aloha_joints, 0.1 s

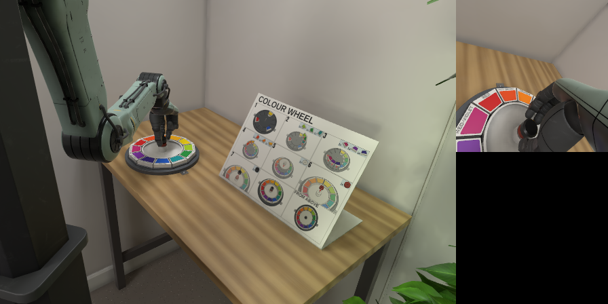R joints -6 6 91 -1 -60 0, 624 70 73, 0 -1 -100, 100 10 0, 37, tips 19 28 149, 31 84 150, 8 84 150, -13 48 79. Torso joints 843. Base. Camera -385 -396 615, 86 19 -47, 25 -97 5
[-0.097, 0.112, 1.584, -0.010, -1.054, -0.001, 0.32, 0.019, 0.028, 0.149, 0.031, 0.084, 0.150, 0.008, 0.084, 0.150, -0.013, 0.048, 0.079, 0.843, 0.000, 0.000, 0.000]

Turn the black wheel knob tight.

[-0.031, 0.132, 1.555, 0.197, -1.073, -0.333, 0.32, 0.019, 0.028, 0.149, 0.031, 0.084, 0.150, 0.008, 0.084, 0.150, -0.013, 0.048, 0.080, 0.843, 0.000, 0.000, 0.000]
